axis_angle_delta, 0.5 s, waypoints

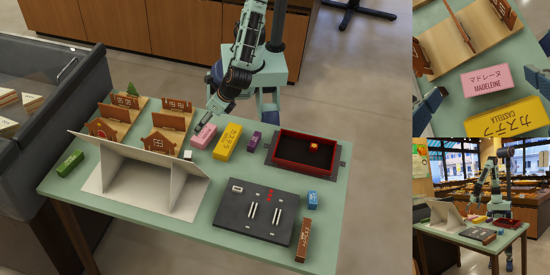R 360 -193 106, -23 -39 -89, -86 52 -1, 138. Base. Camera 1454 -210 1180, -68 1 -73, 3 100 -1

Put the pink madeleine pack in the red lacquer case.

position: -0.7 -0.3 -6.4; rotation: 0.91 -0.18 -0.38 1.2
base: 0.0 0.0 0.0
